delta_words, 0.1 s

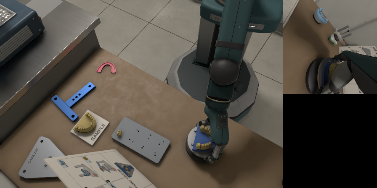R 122 761 279, -37 93 -6, 19 2 -98, 91, tips 16 -11 123, 21 100 126, 6 89 126. Camera 797, -8 85 52, 100 9 0

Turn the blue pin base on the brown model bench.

R right 2 near 2 tipaway 0 close 15t491534502i499482503m500485498
